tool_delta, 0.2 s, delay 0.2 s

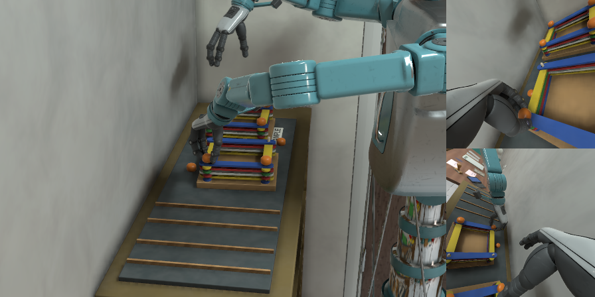R 15 552 1841, -1 100 0, -73 0 -68, 96, tips 15 -11 123, 24 103 125, 6 105 125. L -44 742 1612, 0 100 0, 72 0 -69, 19, tips 15 -29 124, 24 -62 125, 6 -64 125. Base. Camera 834, 0 41 91, 100 1 0

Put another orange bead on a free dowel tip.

R500500500500500500466t500520501i500478501m500479500 L500500501500500500506t500503500i500496500m500496500 B500500500
